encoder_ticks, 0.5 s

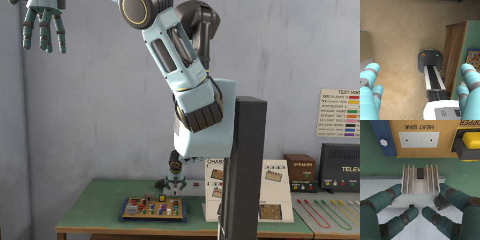R joints -52 3 31 112 -10 -56 -9, 98 -537 98, -2 -57 -82, 100 -3 0, 44, tips 18 -29 131, 19 31 131, -19 10 126, -19 -10 126. L joints 155 14 -140 56 -28 110 -65, 460 180 750, 0 0 -100, 0 -100 0, 112, tips 19 66 131, 19 -66 131, -19 -66 131, -19 66 131. Torso joints 877. Base. Camera 156 962 702, -5 -98 -17, -100 4 3
1455,2085,2397,3322,1939,1412,1942,44,18,-29,131,19,31,131,-19,10,126,-19,-10,126,3816,2207,460,2688,1733,3302,1303,112,19,66,131,19,-66,131,-19,-66,131,-19,66,131,877,0,0,2048

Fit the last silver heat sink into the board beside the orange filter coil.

1467,1945,2319,3337,1617,1452,2068,30,18,-14,128,19,7,125,-19,8,126,-19,-8,125,3816,2206,460,2688,1733,3302,1304,112,19,66,131,19,-66,131,-19,-66,131,-19,66,131,877,0,0,2048
